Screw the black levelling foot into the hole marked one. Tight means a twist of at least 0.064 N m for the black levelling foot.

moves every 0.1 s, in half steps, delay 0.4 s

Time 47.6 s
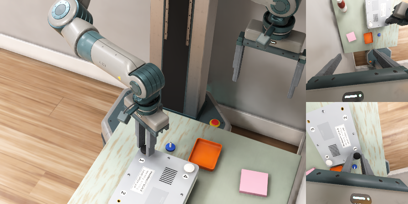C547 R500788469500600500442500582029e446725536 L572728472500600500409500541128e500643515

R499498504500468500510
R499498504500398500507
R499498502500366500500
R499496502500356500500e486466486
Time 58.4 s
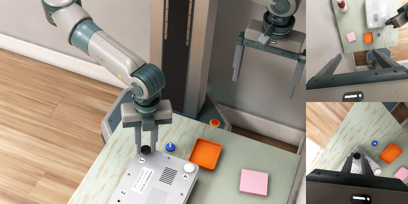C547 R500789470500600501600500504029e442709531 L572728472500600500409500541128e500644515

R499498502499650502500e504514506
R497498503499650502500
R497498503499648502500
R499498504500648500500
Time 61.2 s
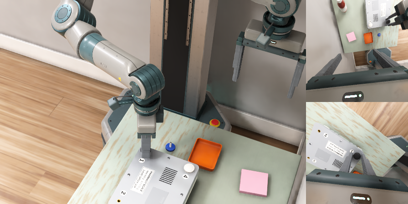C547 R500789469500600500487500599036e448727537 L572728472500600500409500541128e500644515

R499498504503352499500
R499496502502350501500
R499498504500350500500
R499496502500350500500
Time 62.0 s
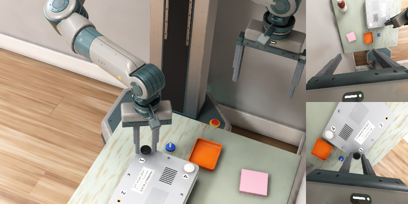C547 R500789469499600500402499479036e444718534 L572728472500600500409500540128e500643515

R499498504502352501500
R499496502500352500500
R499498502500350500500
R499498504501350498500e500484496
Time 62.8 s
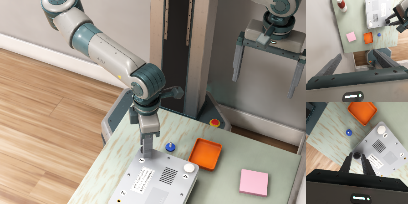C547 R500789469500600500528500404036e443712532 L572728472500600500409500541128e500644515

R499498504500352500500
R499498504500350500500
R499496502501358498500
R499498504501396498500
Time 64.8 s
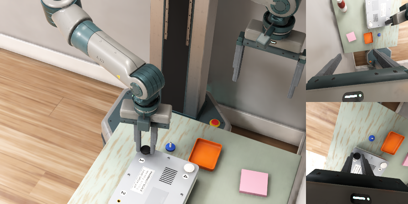C547 R500789470500600501596500474029e442709531 L572728472500600500409500541128e500644515

R497498503500650500500
R497498503499648502500e505514504
R497498503499648502500
R499498504500650500500
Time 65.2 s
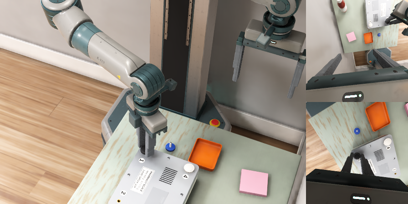C547 R500789470500600500546500411029e442711532 L572728472500600500409500541128e500644515

R499498504500650500500
R499498504500650500500e509518504
R499498504500648500500
R499498504500648500500
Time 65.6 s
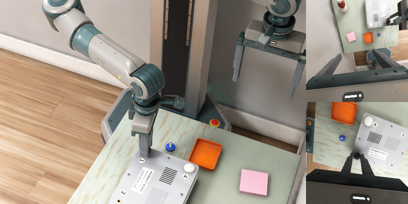C547 R500789469500600500476500403029e443714532 L572728472500600500409500540128e500644515

R499498504500648500500
R499498504500650500500e511520504
R499498504500650500500
R499498504500650500500
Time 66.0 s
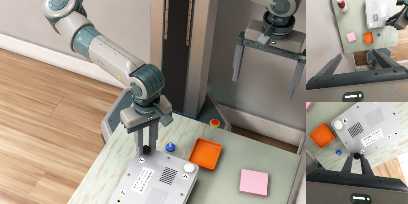C547 R500789469500600500407500462029e443717533 L572728472500600500409500541128e500643515

R499498504500648500500
R499498504500648500500
R500498504500648500500e517524506
R500498504500650500500
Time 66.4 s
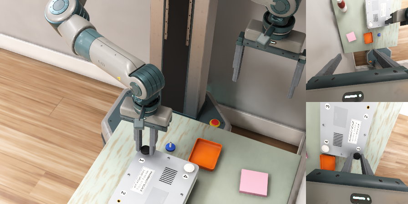C547 R500789469500600500406500533029e444721534 L572728472500600500409500541128e500644515

R500498504500650500500
R500498504500634500500
R500498504500556500500
R499498502500468500510e497488497
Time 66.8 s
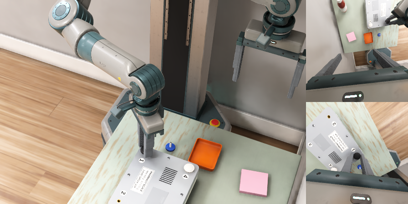C547 R499789469500600500470500595029e446725536 L572728472500600500409500541128e500644515

R499498502501398498507
R499498502501366498500
R499498504501356498500
R499496502500354500500e486468491
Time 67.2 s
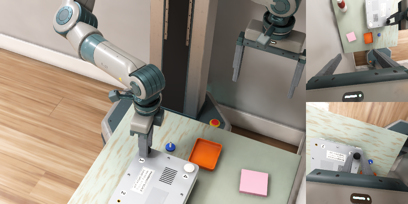C547 R499789470499600500528500596029e449730537 L572728472500600500409500541128e500644515

R499498504500352500500
R499496504500352500500
R499498504500352500500
R499496502500352500500e493472491
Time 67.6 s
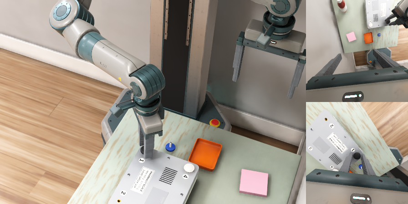C547 R500789470500600500459500591036e447726536 L572728472500600500409500540128e500644515

R499496502500350500500
R499498504502350501500
R499498504502350501500
R499498502500352500500
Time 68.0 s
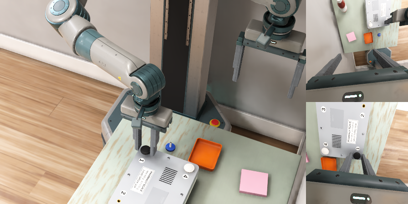C547 R500789470500600500405500532036e445722535 L572728472500600500409500540128e500644515

R501498503501352498500e498476493
R499496502500352500500
R499496504500352500500
R499498504500352500500
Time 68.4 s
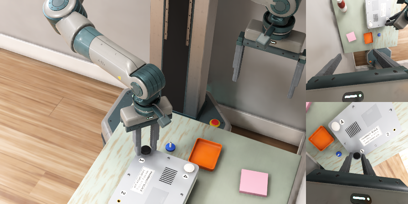C547 R500789470499600500413499451036e443718533 L572728472500600500409500541128e500644515

R499498502500352500500
R499498502500350500500e502482494
R499498504500350500500
R499496504500350500500
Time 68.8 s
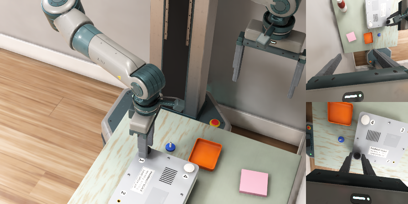C547 R500789470500600500476500403036e443714532 L572728472500600500409500541128e500644515

R499496504500352500500
R499496502500352500500
R499498502500352500500e503488497
R499498502500352500500
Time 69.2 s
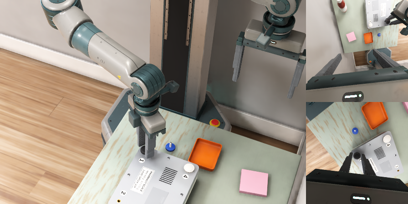C547 R500789470500600500556500417036e442711532 L572728472500600500409500541128e500644515

R499498502500352500500
R499498504500358500500
R499498504500396500500e501490498
hold
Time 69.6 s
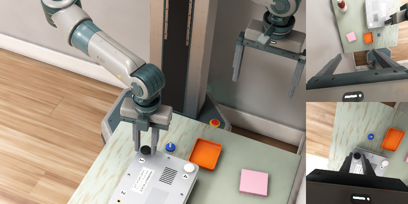C547 R500789470500600500599500485036e442709531 L572728472500600500409500541128e500644515

hold
hold
hold
hold
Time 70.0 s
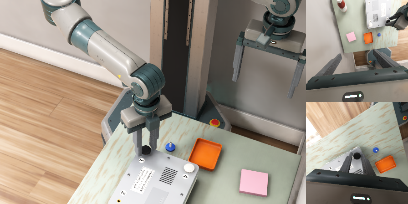C547 R499789470500600500585501553036e442708531 L572728472500600500409500541128e500644515

R499498502500546500490
R499498502500592500500
R499498502500628500500
R499498502500642500500e505514504
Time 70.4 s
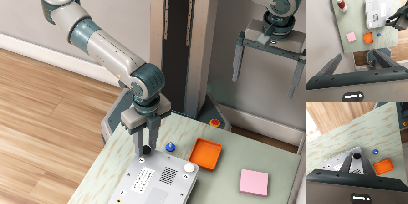C547 R499789469500600500582501557036e442707531 L572728472500600500409500541128e500644515

R499498502500646500496
R499498502500648500500
R499498502498648499500e504512501
R499498502498648499500
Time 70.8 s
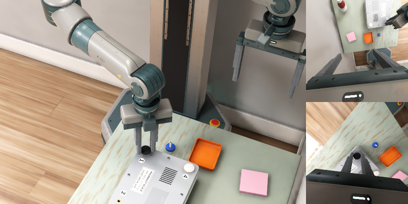C547 R500789470500600500599500513029e442708531 L572728472500600500409500541128e500644515

R499498504498648499500
R499498504500648500500
R499498504500648500500e506514502
R499498504500648500500
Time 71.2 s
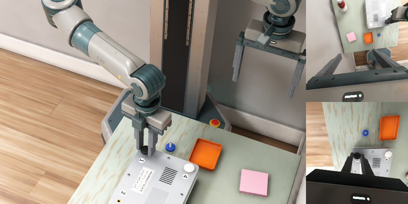C547 R500789470500600500577500437029e443710532 L572728472500600500409500541128e500644515

R499498504500648500500
R499498504500648500500
R499498504500648500500e507518503
R499498504499650502500
